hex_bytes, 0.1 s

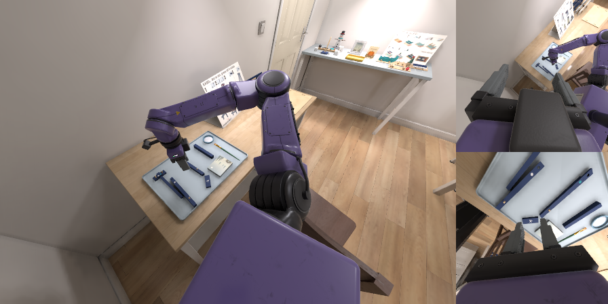R -173 488 374, 12 99 4, -29 0 96, 34. L -323 -139 61, -7 65 75, 97 23 -11, 94. Base. Head -60 48. Camera 650, 0 75 66, 100 0 0

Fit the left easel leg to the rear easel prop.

8727EF88A8208279B7A23800800800800800800000800800800800800
